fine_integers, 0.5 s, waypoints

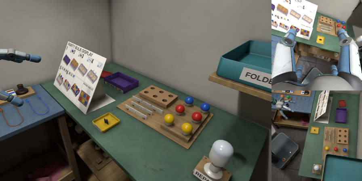R 403 -149 302, 36 -67 -65, -93 -16 -34, 160, tips 0 -93 158, 93 0 158, 0 93 158, -93 0 158. Base. Camera -120 -376 533, 83 -24 -51, -26 -96 3
40330,-14893,30177,18933,-18472,11576,16040,0,-9328,15755,9311,0,15762,0,9313,15761,-9312,0,15762,0,0,0

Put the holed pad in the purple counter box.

40412,-15000,30150,18937,-18474,11552,16040,0,-9326,15756,9309,0,15763,0,9309,15763,-9309,0,15763,3694,-259,-1473
